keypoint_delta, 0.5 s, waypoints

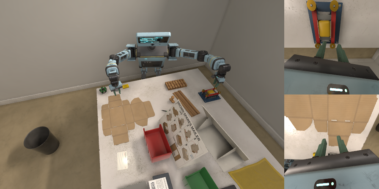R -265 954 850, 0 100 -1, -86 0 -50, 34. L 696 972 956, 1 100 3, -4 -3 100, 34. Base. Camera 1107, -2 75 66, 100 3 0

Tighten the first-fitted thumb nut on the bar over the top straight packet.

R500500500 L477502493453501473541500526 B500500500
